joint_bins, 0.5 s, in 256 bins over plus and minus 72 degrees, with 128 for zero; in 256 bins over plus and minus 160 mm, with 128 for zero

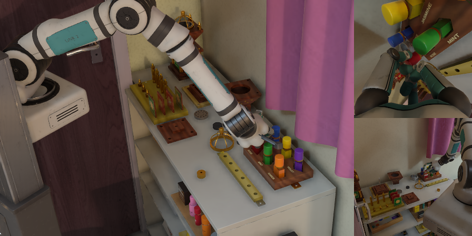R joints 58 59 87 -111 -49 -62, 539 -425 88, 67 26 -70, -54 81 -21, 20, tips 0 -17 147, -22 7 87, -9 -14 111, -11 17 149, -39 -13 146. Torso joints 766. Base. Camera -594 -1286 1115, 57 61 -55, 69 -72 -8

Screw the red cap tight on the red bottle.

127 124 137 143 136 123 8 128 128 128 128 128 128 128 128 128 128 128 128 128 128 128 128 128 128 128
